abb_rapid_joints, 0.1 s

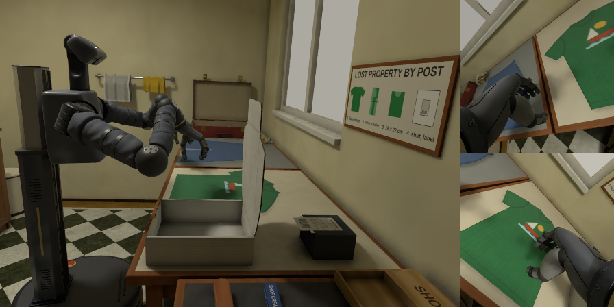R joints 67 43 -54 129 51 -104 67, 479 -152 143, 0 0 -100, 100 0 0, 47, tips 15 16 124, 21 78 125, 4 78 125, -12 78 122, -27 80 109. L joints 67 42 -54 128 51 -105 67, 481 148 143, 0 0 -100, -100 0 0, 47, tips 15 -16 124, 21 -78 125, 4 -78 125, -12 -78 122, -28 -80 109. Torso joints 552. Base. Camera 278 -1322 442, 28 93 -23, 96 -28 5
T_ROB_R: MoveAbsJ [67.2,43.4,-54.4,128.9,51.2,-104.3,66.9], vmax, fine, tool0;
T_ROB_R: g_MoveTo 46.9;
T_ROB_R: Set_thumb [15.1,15.9,124.1];
T_ROB_R: Set_index [20.9,77.6,125.1];
T_ROB_R: Set_middle [4.2,78.1,125.1];
T_ROB_R: Set_ring [-12.3,78.4,121.7];
T_ROB_R: Set_little [-27.3,80.2,109.0];
T_ROB_L: MoveAbsJ [67.1,42.4,-54.1,128.1,50.7,-104.8,66.6], vmax, fine, tool0;
T_ROB_L: g_MoveTo 46.6;
T_ROB_L: Set_thumb [15.1,-16.0,124.4];
T_ROB_L: Set_index [20.8,-77.5,125.3];
T_ROB_L: Set_middle [4.3,-77.6,125.3];
T_ROB_L: Set_ring [-12.2,-78.4,121.6];
T_ROB_L: Set_little [-27.6,-80.3,109.3];
Set_torso [552.3];
Set_base [0.0,0.0,0.0];

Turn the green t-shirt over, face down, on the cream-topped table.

T_ROB_R: MoveAbsJ [67.2,43.3,-54.4,128.9,51.1,-104.4,66.9], vmax, fine, tool0;
T_ROB_R: g_MoveTo 46.7;
T_ROB_R: Set_thumb [15.4,16.3,124.1];
T_ROB_R: Set_index [20.9,78.4,125.2];
T_ROB_R: Set_middle [4.2,78.5,125.3];
T_ROB_R: Set_ring [-12.3,78.6,121.7];
T_ROB_R: Set_little [-27.3,80.0,109.0];
T_ROB_L: MoveAbsJ [67.0,42.5,-54.0,128.3,50.7,-104.7,66.6], vmax, fine, tool0;
T_ROB_L: g_MoveTo 46.5;
T_ROB_L: Set_thumb [15.3,-16.2,124.4];
T_ROB_L: Set_index [20.8,-78.0,125.8];
T_ROB_L: Set_middle [4.3,-78.0,125.8];
T_ROB_L: Set_ring [-12.2,-78.3,121.6];
Set_base [0.0,0.0,-5.4];
